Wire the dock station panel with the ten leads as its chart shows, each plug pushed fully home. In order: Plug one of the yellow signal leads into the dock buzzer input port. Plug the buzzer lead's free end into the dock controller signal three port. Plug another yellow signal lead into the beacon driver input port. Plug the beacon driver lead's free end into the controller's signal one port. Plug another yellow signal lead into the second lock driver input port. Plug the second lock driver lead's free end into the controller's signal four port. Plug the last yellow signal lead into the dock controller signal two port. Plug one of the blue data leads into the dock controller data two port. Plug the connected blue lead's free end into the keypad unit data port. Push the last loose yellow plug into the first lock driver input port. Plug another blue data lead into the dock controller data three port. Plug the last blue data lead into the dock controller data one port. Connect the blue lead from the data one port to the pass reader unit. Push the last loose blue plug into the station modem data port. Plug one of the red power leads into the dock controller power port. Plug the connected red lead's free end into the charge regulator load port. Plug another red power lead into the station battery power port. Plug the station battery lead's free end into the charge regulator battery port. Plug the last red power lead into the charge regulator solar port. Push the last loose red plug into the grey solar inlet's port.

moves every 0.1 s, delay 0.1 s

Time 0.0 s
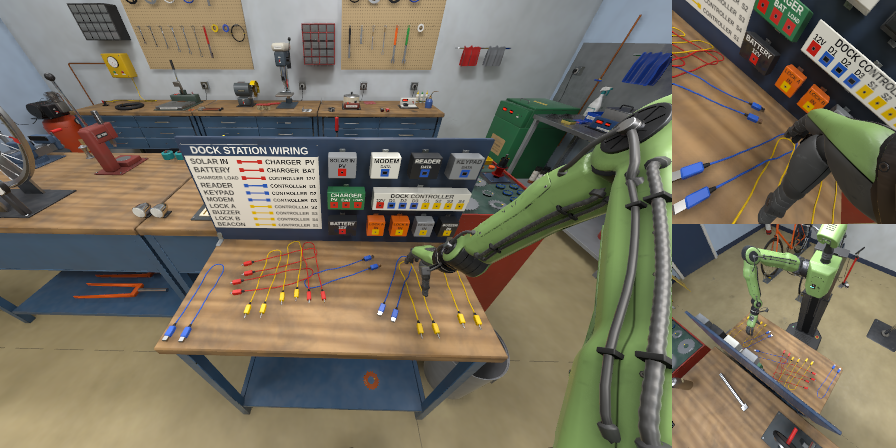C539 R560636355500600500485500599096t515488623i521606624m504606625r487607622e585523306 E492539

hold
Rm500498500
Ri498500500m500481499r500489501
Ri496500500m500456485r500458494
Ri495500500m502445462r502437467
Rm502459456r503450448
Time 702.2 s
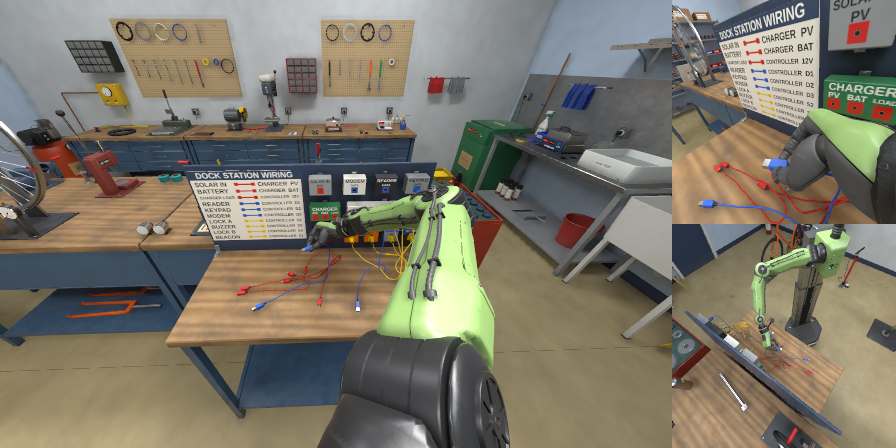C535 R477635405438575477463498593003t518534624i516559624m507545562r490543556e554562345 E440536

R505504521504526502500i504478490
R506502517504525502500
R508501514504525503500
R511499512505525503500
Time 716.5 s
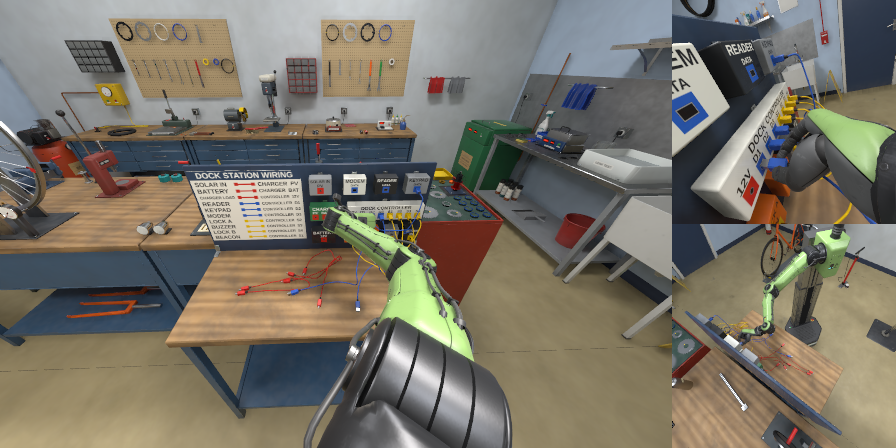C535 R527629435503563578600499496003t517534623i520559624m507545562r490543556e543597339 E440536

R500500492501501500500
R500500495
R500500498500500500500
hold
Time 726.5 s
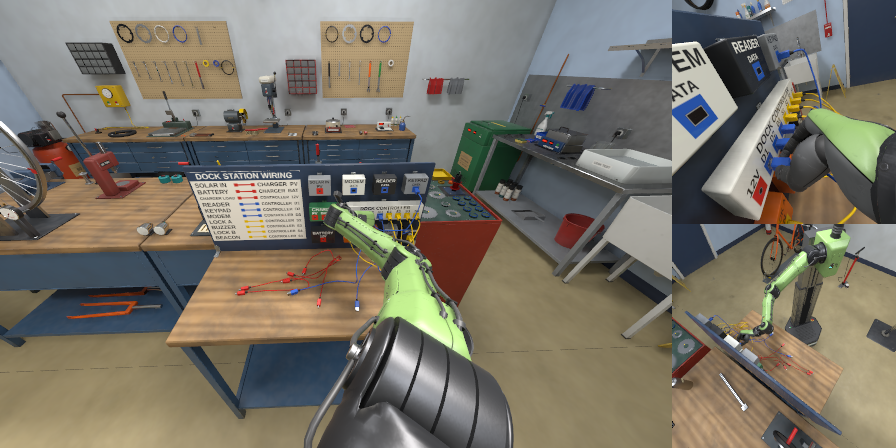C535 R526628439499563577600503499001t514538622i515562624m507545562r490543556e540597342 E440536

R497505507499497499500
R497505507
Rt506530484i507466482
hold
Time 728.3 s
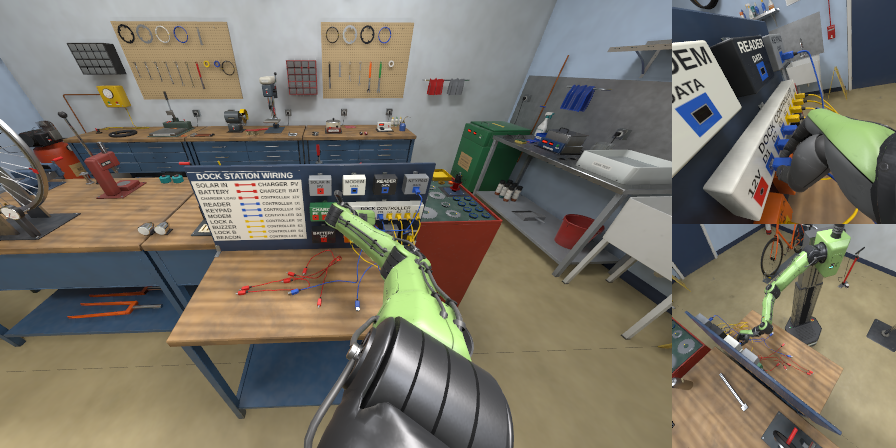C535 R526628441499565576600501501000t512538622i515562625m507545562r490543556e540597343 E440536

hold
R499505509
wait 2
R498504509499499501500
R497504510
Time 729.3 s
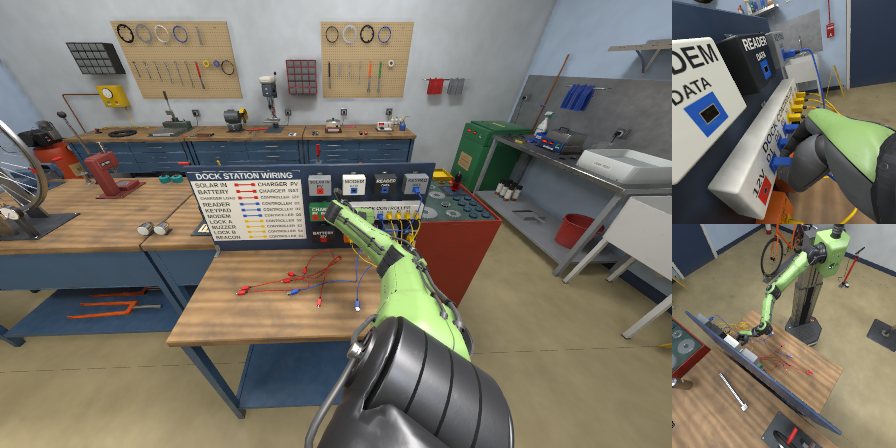C535 R525628441498566575600503500000t512539621i515563625m507545562r490543556e537597343 E440536

hold
R498502502500500499500t503515494i503481493
R499500498500501498500t499500500i500499500
R499500498t499499500i500502500
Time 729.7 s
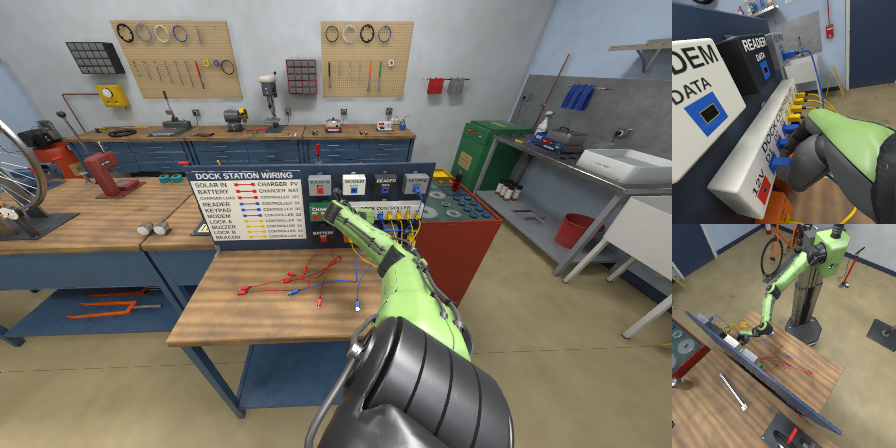C535 R526628440499566575600502499001t513538622i515563625m507545562r490543556e538597342 E440536

Rt499498500i500503500
R499499497500500500500
R499498496t500498500
R498492491501501498500
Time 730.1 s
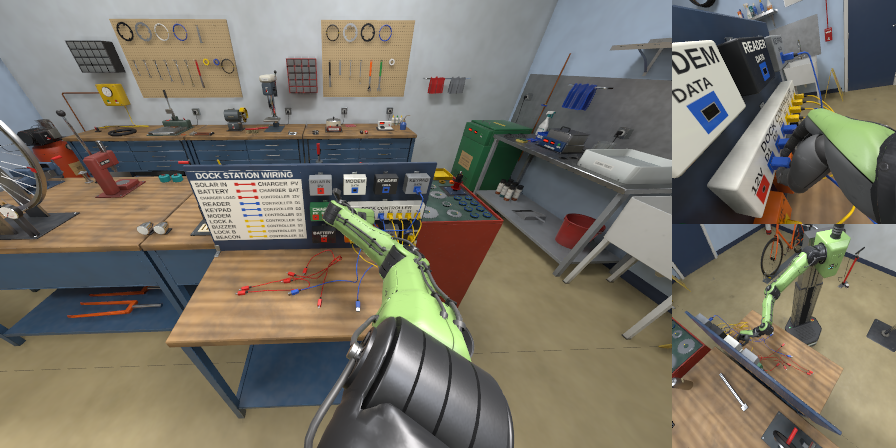C535 R526627439501566575600501499005t512536622i515567625m507545562r490543556e539596341 E440536

R496485484502501495500
R488481475503497493500
R479483469504491491500t501495501i500499500m500499504r500499504
R471495469503484492500t502494502m500498507r500498506
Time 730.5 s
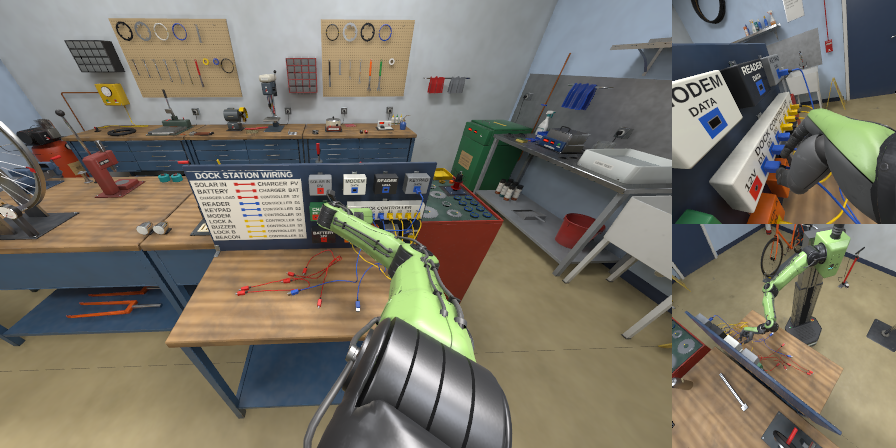C535 R522621430504563577600492501006t512535622i515567625m507545563r490543556e544595340 E440536

R467507474501478493500t502492502i500502500m500499508r500498508
R465517478499475495500t502494501m499500507
R466521479497475497500t501496501r500500504
R468523480496475498500r500500502
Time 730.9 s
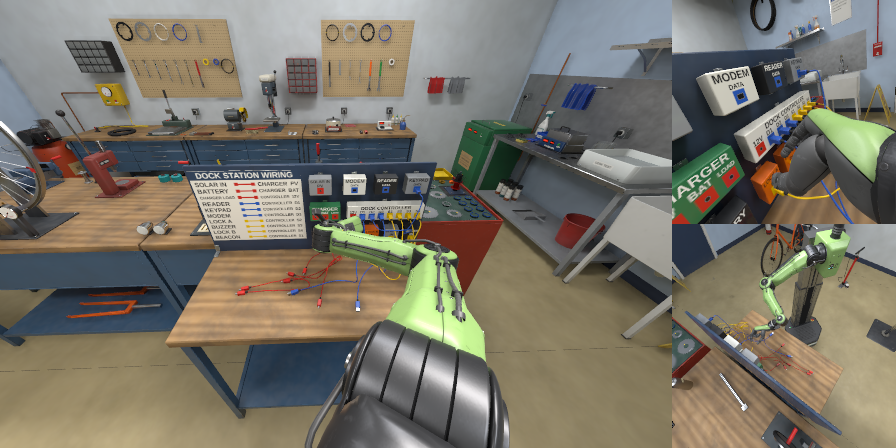C535 R507625419484563576593483533014t514527624i515568625m506543572r490540564e553592337 E440536

R471523481496475498500m500500502
R476523484496475498500r500500501
R479523487496475497500
R483522492495475496500
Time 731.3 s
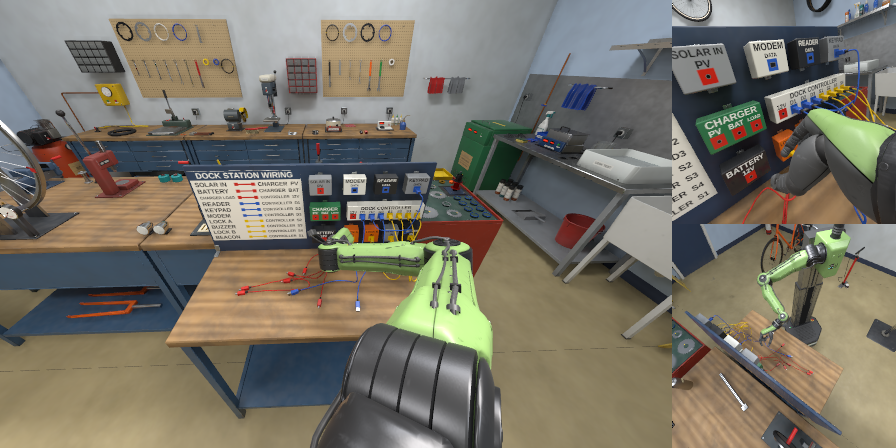C535 R495634411460567562573483566016t514525625i515569625m506543574r490540566e560588336 E440536

R488520496495477496500
R493515499496482497500
R496510501497488498500
R499506501498494499500
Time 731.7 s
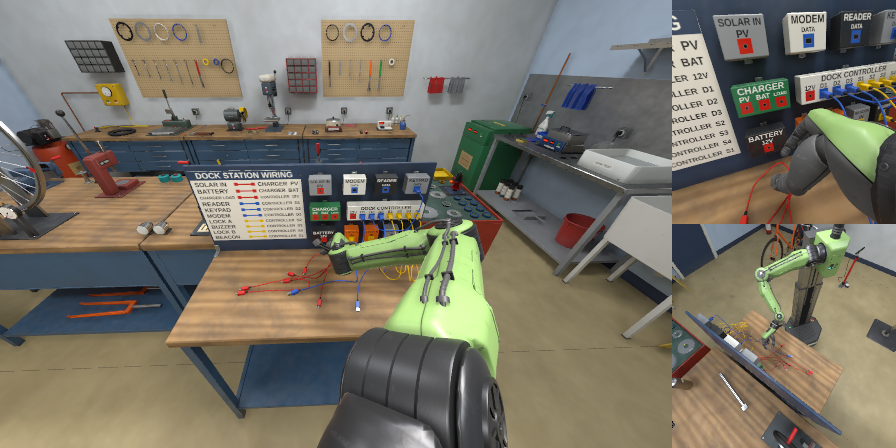C535 R490642409448573544549484586016t514525625i515569625m506543574r490540566e561577339 E440536

hold
hold
hold
B501500501
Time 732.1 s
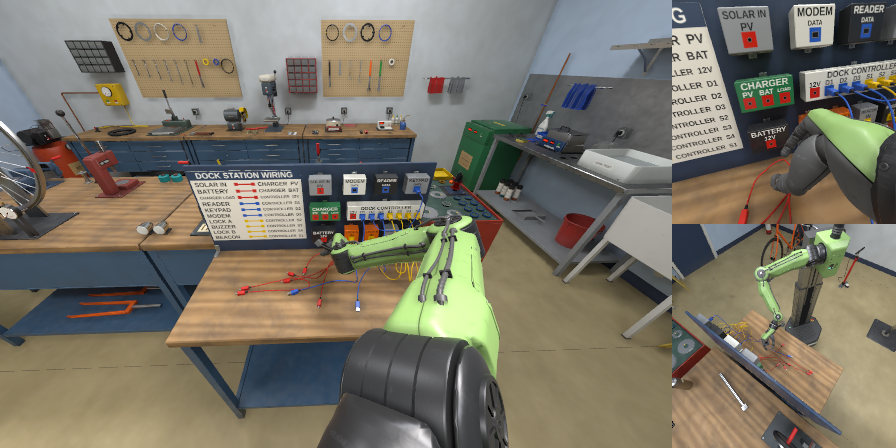C535 R490643409447574541546485587016t514525625i515569625m506543574r490540566e561575339 E440536

B509500505
B524500511
R496501501500500499500 B539500513
B546500512
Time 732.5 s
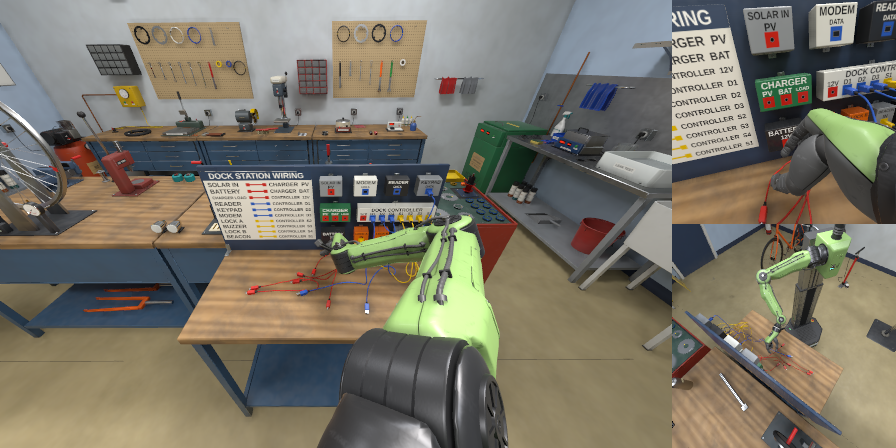C535 R489642409446574541546485587016t514525625i515569625m506543574r490540566e561575339 E440536

B545500513
B536499510
B520499503
R505497497
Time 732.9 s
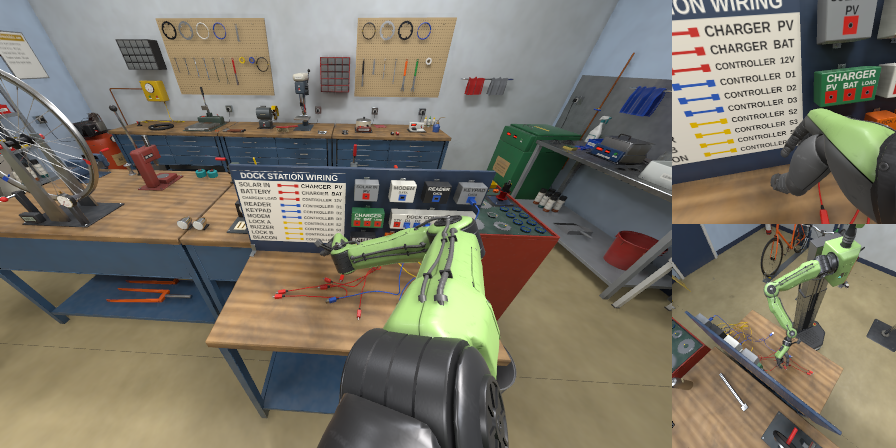C536 R491643408448575541546485587016t515525625i515569625m506543574r490540566e564575338 E440536

hold
hold
hold
hold
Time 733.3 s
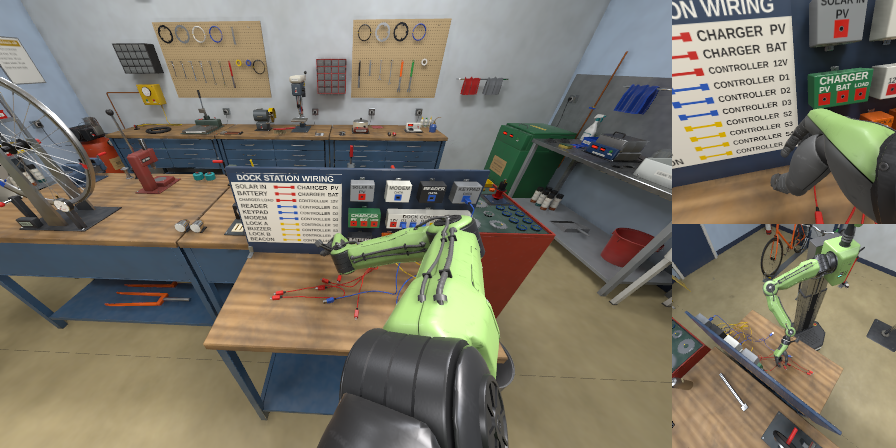C535 R490642409447574541546485587016t515525625i515569625m506543574r490540566e560575340 E440536

hold
hold
hold
hold
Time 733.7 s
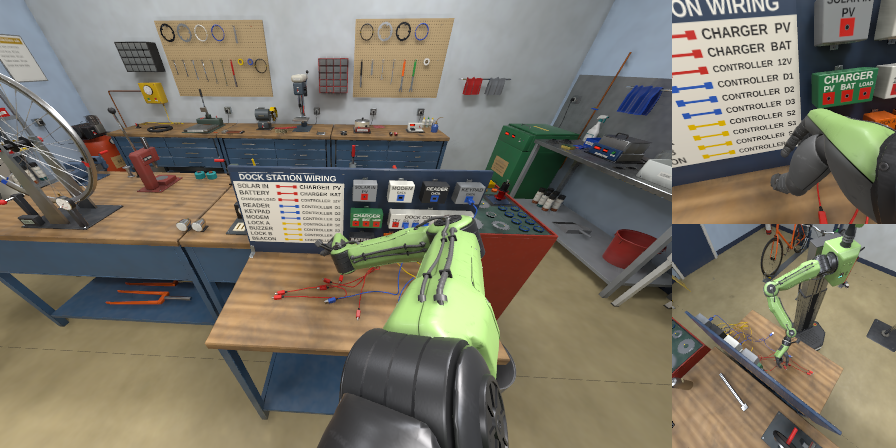C535 R490643409447574541546485587016t515525625i515569625m506543574r490540566e561575340 E440536

hold
R499505500498496499500 B500500500
R499510500496491499500
R498515498494486498500
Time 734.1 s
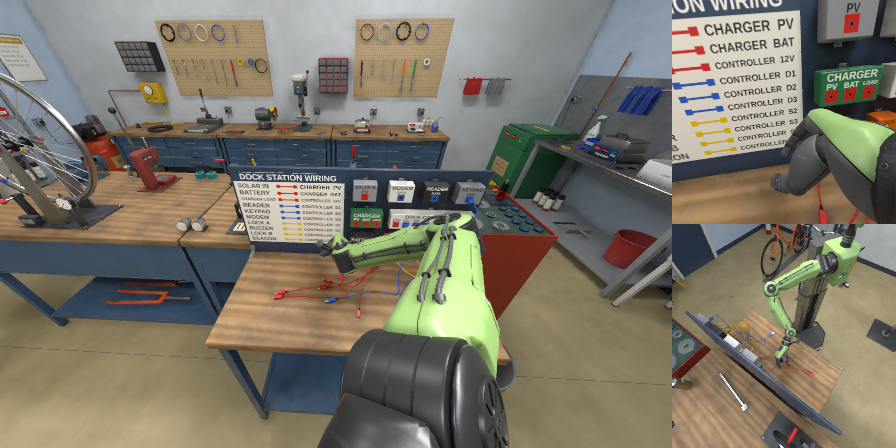C535 R490644409446575537542486590016t515525625i515569625m506543574r490540566e561574340 E440536

R498519495492481498500
R498521492492479498500e501498500
R500520490493479498500
R501519488496478500500
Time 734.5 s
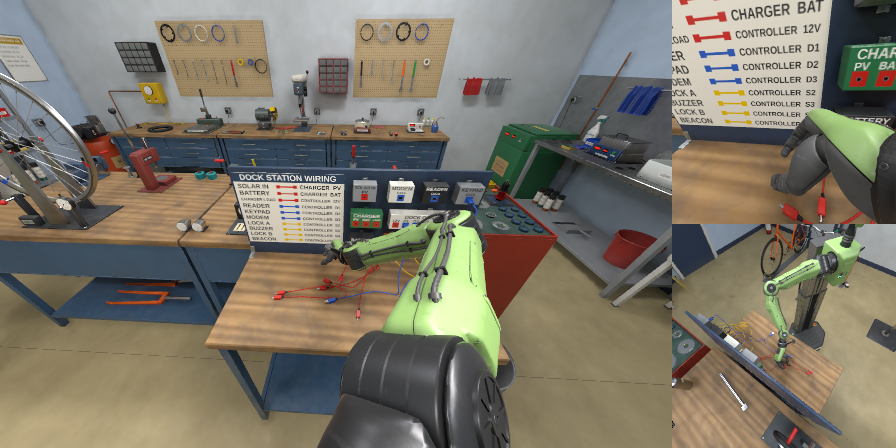C535 R489653405441580513515496599016t515525625i515569625m506543574r490540566e561572340 E440536

R502517487498478503500
R506515487498481505500
R511511488497483506500
R516508489496485507500
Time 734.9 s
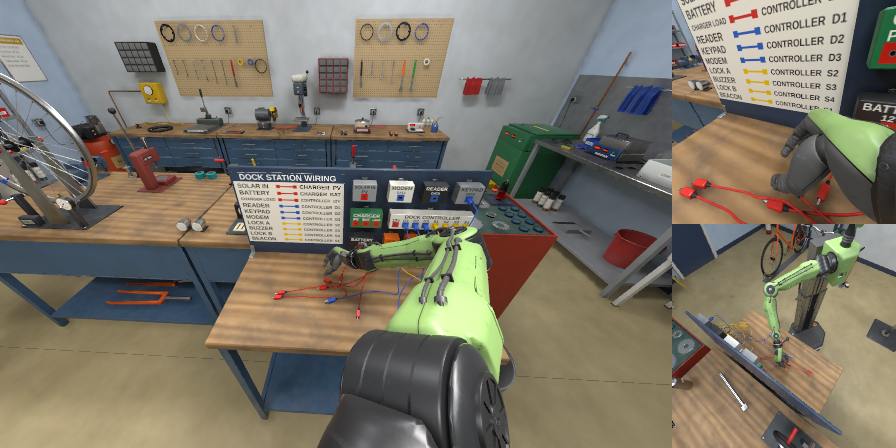C535 R491660399437577491485499599016t515525625i515569625m506543574r490540566e564580336 E440536

R520505489495487507500
R524503487494488507500
R528502485494489507500
R532508480495491507500
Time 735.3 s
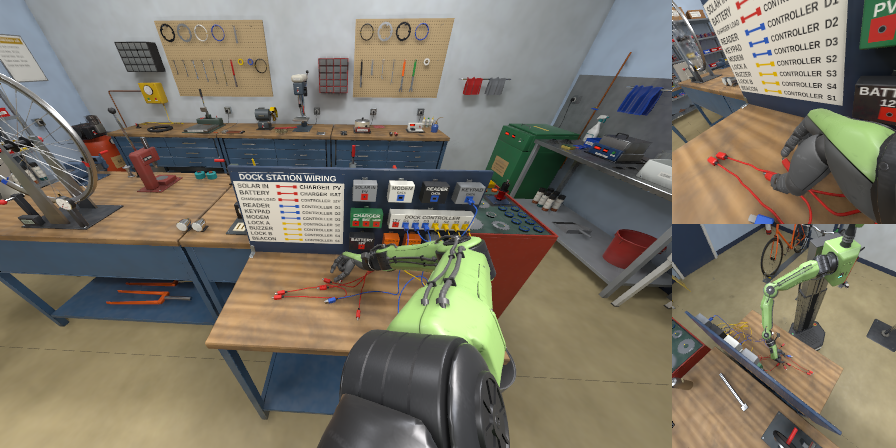C535 R500662393433569472465504594016t515525625i515569625m506543574r490540566e566583333 E440536

R532515477497493506500
R520520481500499503500
R506521489502503500500
R499513495
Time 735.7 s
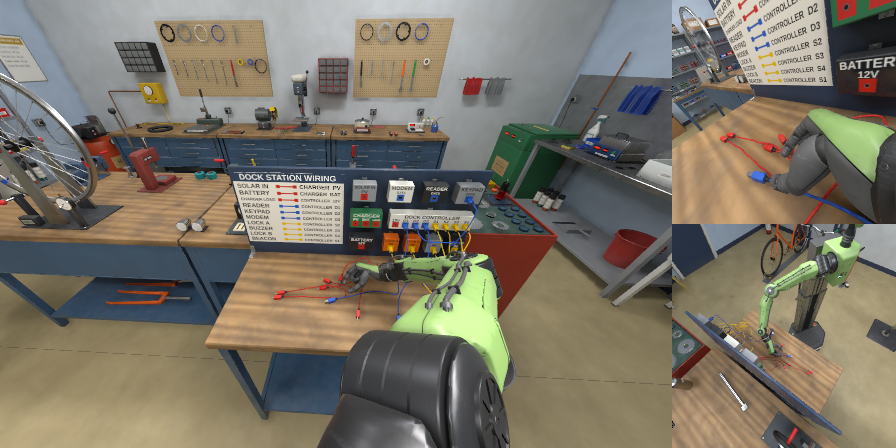C535 R511669385430563467460504591016t515525625i515569625m506543574r490540566e569590328 E440536

R499504498500501499500
hold
hold
hold
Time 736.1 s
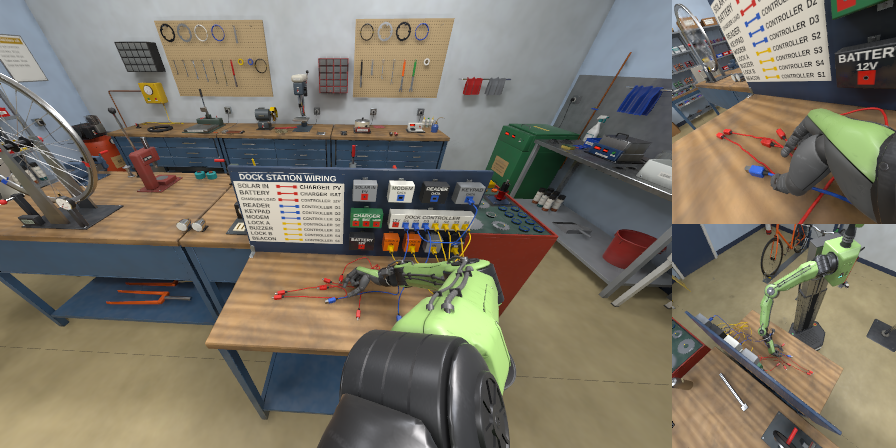C535 R511671384430564468461503592016t515525625i515569625m506543574r490540566e570592326 E440536

hold
R489501497
R478504493500502500500
R473508490501504499500
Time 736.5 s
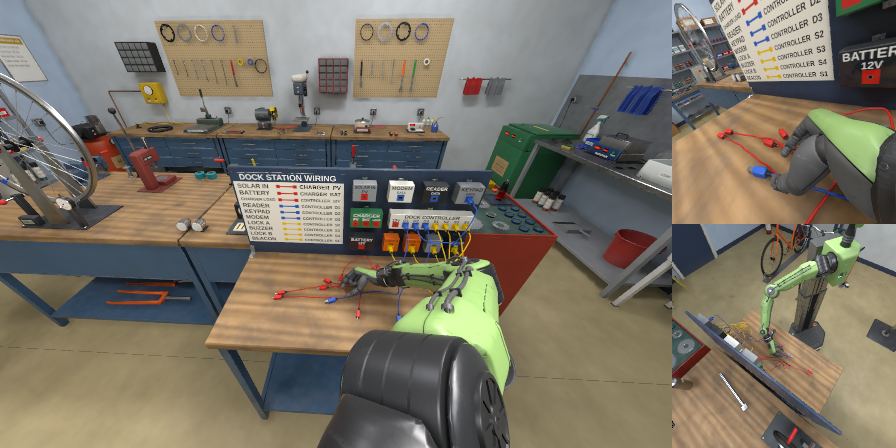C535 R508671383430565469462503592016t515525625i515569625m506543574r490540566e570592326 E440536

R474510490502505499500
R480511492503505499500
R488511494503504499500
R494509497502503500500
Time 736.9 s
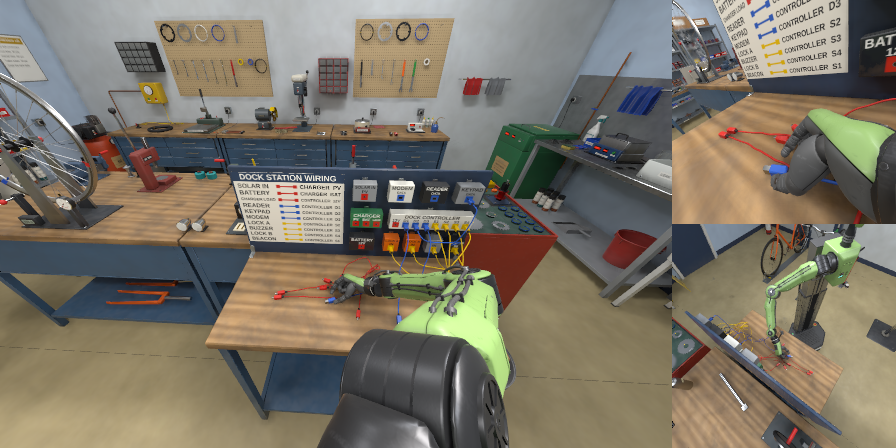C535 R498676380429566475468501595016t515525625i515569625m506543574r490540566e570597324 E440536

R498506499
R500504500501501500500
hold
hold
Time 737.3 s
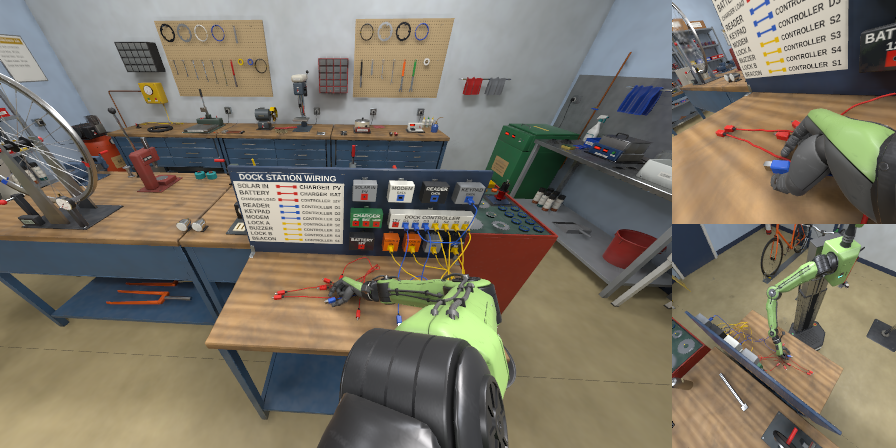C535 R497678380429567479471499596016t515525625i515569625m506543574r490540566e569600321 E440536

hold
Rt500506500i500497501
hold
Rt500506500i500496500
Rt500505500i500493500
Rt500505500
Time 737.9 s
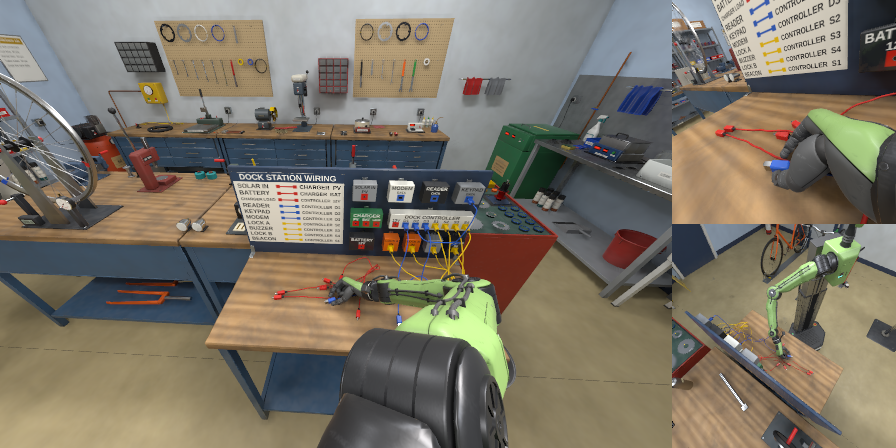C535 R497678380429567479471499596009t515531625i515566626m506543574r490540566e569600321 E440536

Rt500505500i500494500
Rt500505500i501493500
Rt500502499i501496499
Rt501514495i503485495m500500498r500500498
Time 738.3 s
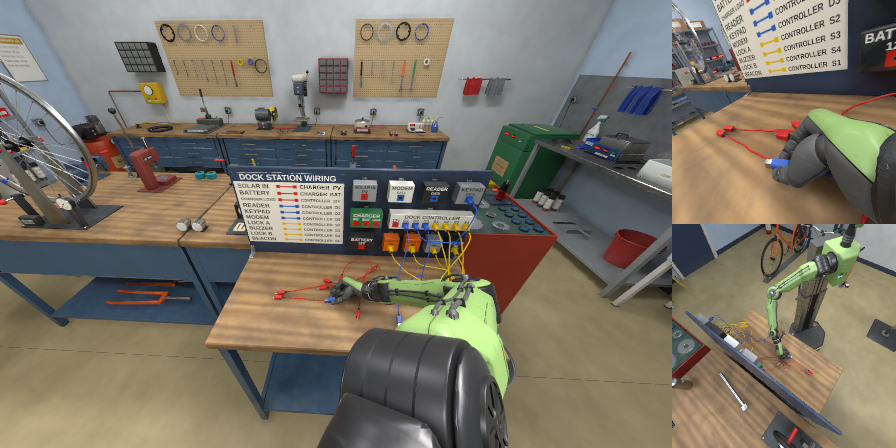C535 R497678380429567479471499596003t515535625i515561627m506543574r490540566e569600321 E440536

Rt502526490i504474489m500500497r500500497
Rt503532486i505469485m500500497
Rm500500497r500500497
Rm500500497r500500497
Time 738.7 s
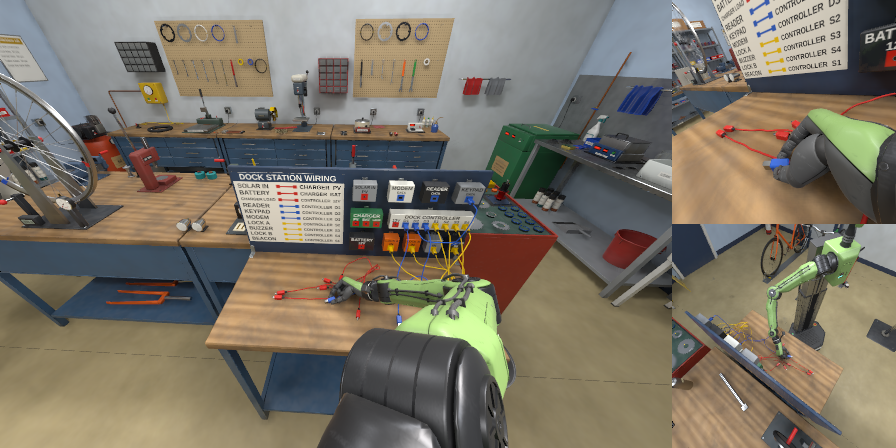C535 R497678380429567479471499596000t515536625i518558626m506543572r490540564e569600321 E440536

Rm500500497
Rm500500497r500500497
hold
Rm500500497r500501497
hold
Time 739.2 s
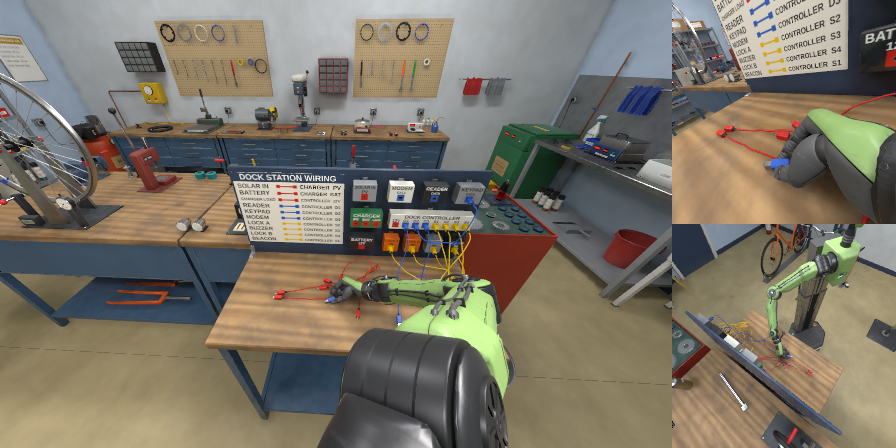C535 R497678380429567479471499596000t514536624i517559626m506544567r490541559e569600321 E440536

R500494501499498501500m500500497r500501498
R501483503498494502500
R499469505499487502500
R497458504501480502500m500501499r500501499
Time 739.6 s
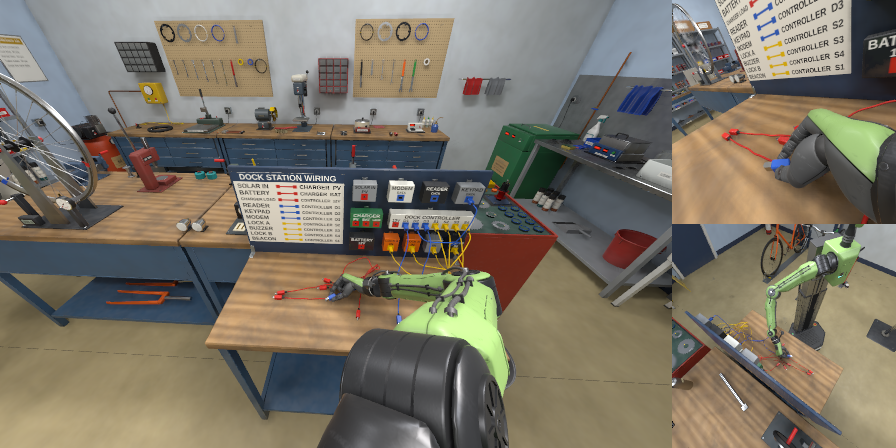C535 R497673380429565473465500594000t512537624i517558626m506544564r490542557e569597323 E440536

R495456502505476501500
R495462500509476500500
R496468499512477501500
R496472499514478501500t508530487
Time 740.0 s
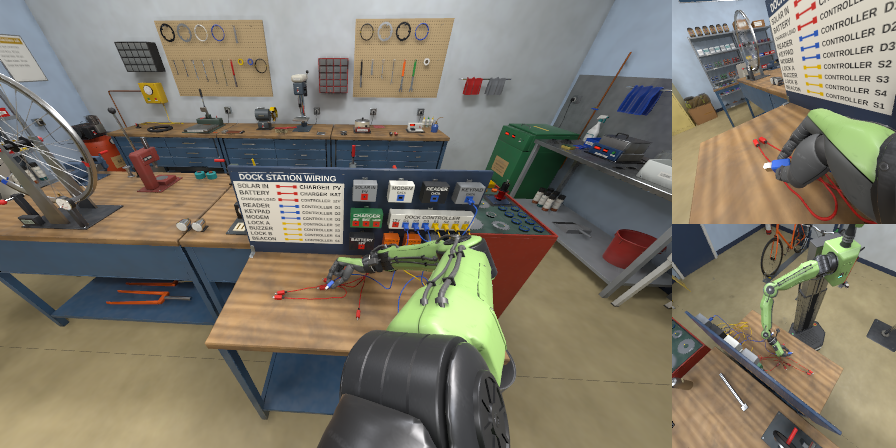C535 R496656381441568457435491575000t512537624i517558626m506545563r490543556e566583333 E440536

R497476500515480502500
R497479500516481503500
R498481500517482503500
R498482500518482503500
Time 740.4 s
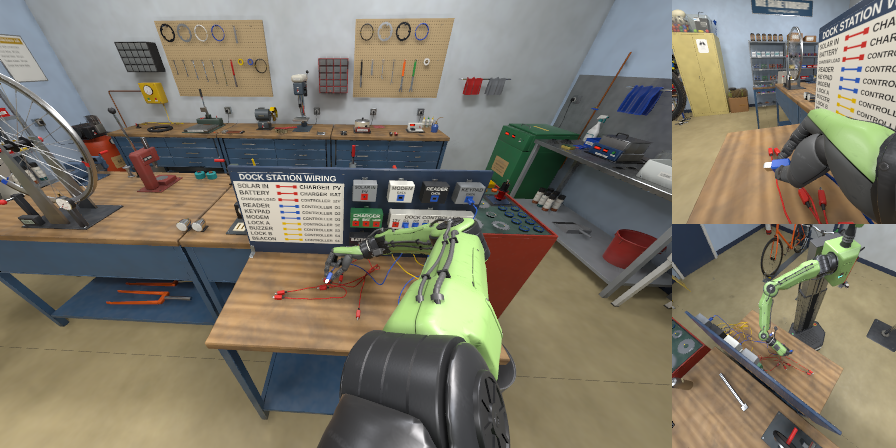C535 R495646381452577458416474548000t512537624i517558626m506545563r490543556e563576338 E440536

R498483500518482504500
R498483499517482504500
R498483499517482504500
R498484499517482504500
